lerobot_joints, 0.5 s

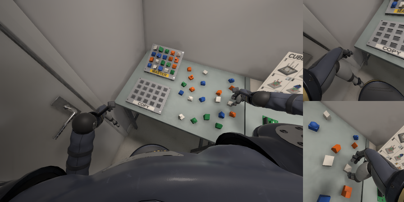R joints 50 97 -97 106 20 -34 101, 350 -580 48, 0 0 -100, 77 -64 0, 37, tips 15 21 124, 24 73 125, 6 73 125, -10 40 66, -21 39 59. L joints -14 13 -14 140 1 -93 49, 355 154 93, -5 -32 -94, -91 -37 17, 96, tips 15 12 123, 21 -106 124, 4 -106 125, -13 -107 122, -28 -104 102. Torso joints 739. Base. Camera 114 -11 652, 47 -8 -88, -17 -99 0
{"right_j1.pos": 49.5, "right_j2.pos": 97.2, "right_j3.pos": -97.2, "right_j4.pos": 106.2, "right_j5.pos": 20.0, "right_j6.pos": -33.7, "right_j7.pos": 101.0, "right_grip.pos": 39, "right_thumb_x.pos": 15.0, "right_thumb_y.pos": 21.1, "right_thumb_z.pos": 124.2, "right_index_x.pos": 23.6, "right_index_y.pos": 73.2, "right_index_z.pos": 125.2, "right_middle_x.pos": 6.0, "right_middle_y.pos": 73.1, "right_middle_z.pos": 125.1, "right_ring_x.pos": -9.6, "right_ring_y.pos": 39.8, "right_ring_z.pos": 65.8, "right_little_x.pos": -21.2, "right_little_y.pos": 38.8, "right_little_z.pos": 58.9, "left_j1.pos": -14.1, "left_j2.pos": 13.1, "left_j3.pos": -14.5, "left_j4.pos": 139.8, "left_j5.pos": 0.9, "left_j6.pos": -92.7, "left_j7.pos": 48.7, "left_grip.pos": 100, "left_thumb_x.pos": 15.0, "left_thumb_y.pos": 12.0, "left_thumb_z.pos": 123.1, "left_index_x.pos": 21.1, "left_index_y.pos": -105.7, "left_index_z.pos": 124.2, "left_middle_x.pos": 4.0, "left_middle_y.pos": -106.2, "left_middle_z.pos": 125.3, "left_ring_x.pos": -12.6, "left_ring_y.pos": -106.9, "left_ring_z.pos": 121.5, "left_little_x.pos": -28.2, "left_little_y.pos": -104.4, "left_little_z.pos": 102.2, "t1.pos": 738.8, "forward.pos": 0.0, "left.pos": 0.0, "turn_left.pos": 0.0}

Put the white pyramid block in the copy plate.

{"right_j1.pos": 48.3, "right_j2.pos": 93.5, "right_j3.pos": -99.7, "right_j4.pos": 102.9, "right_j5.pos": 14.3, "right_j6.pos": -33.2, "right_j7.pos": 107.8, "right_grip.pos": 26, "right_thumb_x.pos": 15.0, "right_thumb_y.pos": 26.5, "right_thumb_z.pos": 124.3, "right_index_x.pos": 23.6, "right_index_y.pos": 65.0, "right_index_z.pos": 125.2, "right_middle_x.pos": 6.1, "right_middle_y.pos": 66.4, "right_middle_z.pos": 125.0, "right_ring_x.pos": -9.6, "right_ring_y.pos": 39.9, "right_ring_z.pos": 66.5, "right_little_x.pos": -21.2, "right_little_y.pos": 38.8, "right_little_z.pos": 59.7, "left_j1.pos": -14.1, "left_j2.pos": 13.1, "left_j3.pos": -14.5, "left_j4.pos": 139.9, "left_j5.pos": 0.9, "left_j6.pos": -92.7, "left_j7.pos": 48.7, "left_grip.pos": 100, "left_thumb_x.pos": 15.0, "left_thumb_y.pos": 12.0, "left_thumb_z.pos": 123.1, "left_index_x.pos": 21.1, "left_index_y.pos": -105.7, "left_index_z.pos": 124.2, "left_middle_x.pos": 4.0, "left_middle_y.pos": -106.2, "left_middle_z.pos": 125.3, "left_ring_x.pos": -12.6, "left_ring_y.pos": -106.9, "left_ring_z.pos": 121.5, "left_little_x.pos": -28.2, "left_little_y.pos": -104.4, "left_little_z.pos": 102.2, "t1.pos": 738.8, "forward.pos": -0.2, "left.pos": 0.0, "turn_left.pos": 0.0}
